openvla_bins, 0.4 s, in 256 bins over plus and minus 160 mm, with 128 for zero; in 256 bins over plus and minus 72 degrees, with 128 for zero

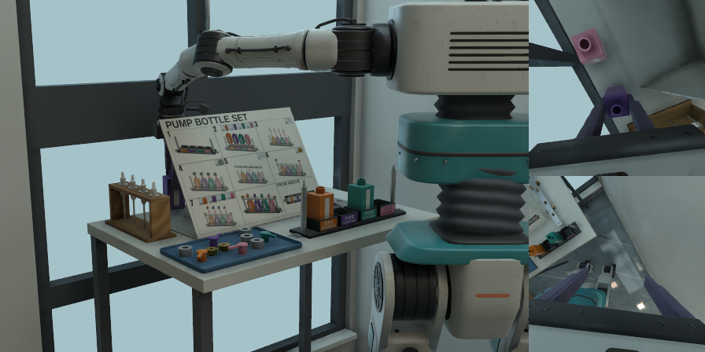R 610 -290 1579, 0 98 21, 100 0 0, 128. L -238 19 1777, 0 98 21, 38 19 -90, 47. Base. Camera 465, 0 -98 -21

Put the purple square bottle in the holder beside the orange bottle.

128 128 128 128 128 128 255 128 55 113 128 128 128 74 128 128 128
